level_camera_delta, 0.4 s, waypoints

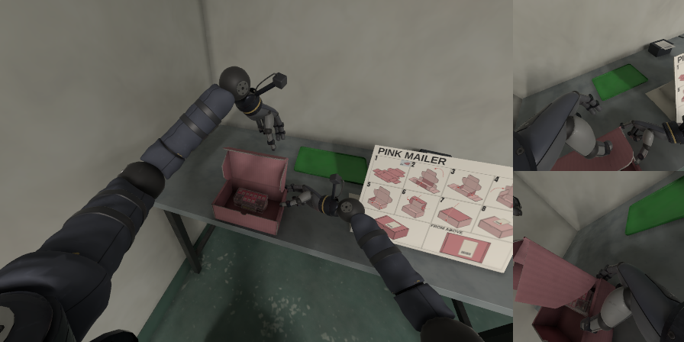R 99 527 473, -95 30 6, 14 26 96, 82, tips 17 -2 124, 24 95 126, 6 95 126, -10 40 66, -22 39 59. L 64 326 526, 32 92 -24, -36 -11 -92, 60, tips 15 -9 124, 24 -84 125, 6 -84 125, -9 -40 66, -21 -39 59. Base. Head 17 41. Camera 600, 0 65 76, 100 0 0

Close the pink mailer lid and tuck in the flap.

R500506500501500499485t483507499i500499500m500500500r500500500l500501499 L500506500499499500499t500499500i500500500m500500500r500500500l501500500 B500500501
